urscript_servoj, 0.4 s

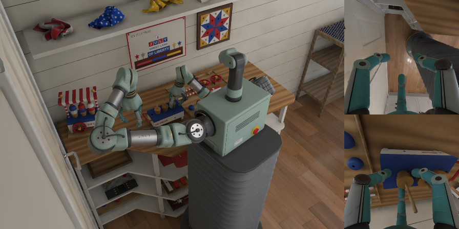R joints 40 1 -19 92 136 156 86, 550 -74 119, 14 19 -97, 56 79 24, 52, tips 0 -34 147, 30 17 146, -30 17 146. L joints 134 71 -99 128 -108 135 -54, 304 337 416, 0 0 -100, 42 -91 0, 60, tips 0 38 147, 33 -18 146, -33 -19 147. Torso joints 458. Base. Camera -633 795 1395, 59 -43 -68, -62 -79 -4
servoj([0.6911, 0.0121, -0.3311, 1.6029, 2.3757, 2.7287, 1.5092]) # right
rq_move(162) # right
set_thumb([0.000, -0.034, 0.147]) # right
set_index([0.030, 0.017, 0.146]) # right
set_middle([-0.030, 0.017, 0.146]) # right
servoj([2.3393, 1.2407, -1.7290, 2.2425, -1.8890, 2.3485, -0.9437]) # left
rq_move(148) # left
set_thumb([0.000, 0.038, 0.147]) # left
set_index([0.033, -0.018, 0.146]) # left
set_middle([-0.033, -0.019, 0.147]) # left
set_torso([0.458])
set_base([0.000, 0.000, 0.0000])

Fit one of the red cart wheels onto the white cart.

servoj([0.7140, 0.0477, -0.2819, 1.7896, 2.3893, 2.8462, 1.5300]) # right
rq_move(160) # right
set_index([0.030, 0.017, 0.147]) # right
set_middle([-0.030, 0.016, 0.146]) # right
set_thumb([0.000, 0.038, 0.146]) # left
set_index([0.033, -0.019, 0.146]) # left
set_middle([-0.033, -0.019, 0.146]) # left
set_base([0.000, 0.000, 0.0001])
